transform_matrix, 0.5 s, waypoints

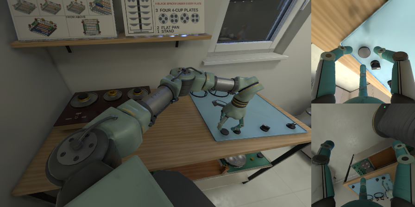R 346 -322 303, 0 0 -100, 0 100 0, 142, tips 0 -82 147, 71 41 147, -71 41 147. L 616 129 67, -1 0 -100, 66 75 0, 59, tips 0 38 147, 33 -19 147, -32 -19 147. Base. Head 50 40. Camera 81 63 552, 48 59 -65, 77 -64 0
right matrix: -1.000 0.000 -0.003 0.346 0.000 1.000 0.001 -0.322 0.003 0.001 -1.000 0.303; gripper: 0.142; thumb: 0.000 -0.082 0.147; index: 0.071 0.041 0.147; middle: -0.071 0.041 0.147
left matrix: -0.752 0.659 -0.005 0.616 0.659 0.752 0.001 0.129 0.004 -0.003 -1.000 0.067; gripper: 0.059; thumb: 0.000 0.038 0.147; index: 0.033 -0.019 0.147; middle: -0.032 -0.019 0.147
base: 0.000 0.000 0.000
head: 0.881 0.700

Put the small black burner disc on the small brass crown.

right matrix: -1.000 0.000 -0.002 0.346 0.000 1.000 -0.001 -0.321 0.002 -0.001 -1.000 0.303
left matrix: -0.746 0.666 0.005 0.625 0.666 0.746 0.003 0.114 -0.002 0.006 -1.000 0.064; index: 0.032 -0.019 0.147
